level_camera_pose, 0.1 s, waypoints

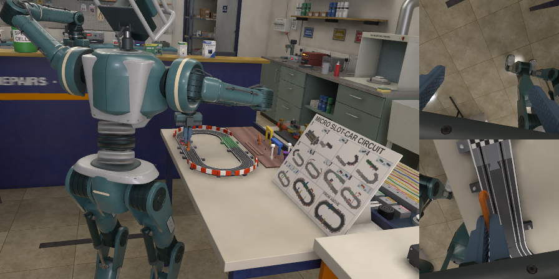R -64 515 1466, 0 100 0, 97 0 26, 4. L -593 262 1696, 0 100 0, 94 0 -33, 110. Base. Camera 581, 2 33 95, 100 -6 0
R484629616500600500597500526004 L352565674500600500594500467110 B500500500

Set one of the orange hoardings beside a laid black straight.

R481630616500600500597500525000 B501500500
